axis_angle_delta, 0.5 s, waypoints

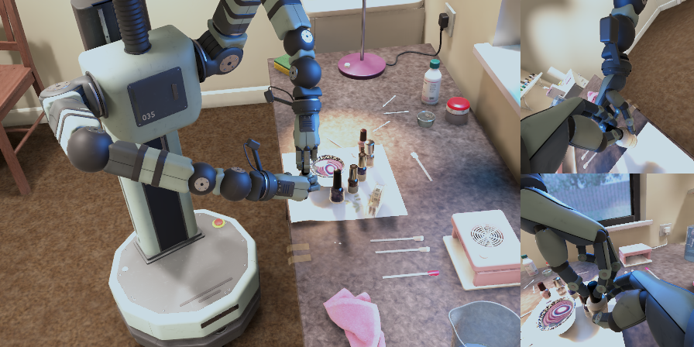R 510 177 117, -47 70 -54, 84 55 -1, 21, tips 8 21 105, 21 55 107, 6 55 107, -9 36 47. L 500 178 157, -1 0 -100, -84 55 0, 6, tips 15 -32 104, 19 -48 105, 5 -53 105, -9 -36 47. Camera 1313 -380 955, -67 37 -64, 53 84 -8

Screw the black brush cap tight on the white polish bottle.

right position: -0.1 -0.1 0.0; rotation: 0.59 -0.26 0.76 0.3; gripper: 0.6; thumb: -0.1 2.3 -0.7; index: -0.3 -1.4 -0.5; middle: -0.1 -1.3 -0.5; ring: 0.0 0.0 0.0
left position: 0.2 0.3 -0.1; rotation: 0.00 -0.01 -1.00 60.8; gripper: 0.0; thumb: -0.3 -1.4 -0.6; index: -0.1 0.7 -0.3; middle: 0.0 0.9 -0.4; ring: 0.0 0.0 0.1
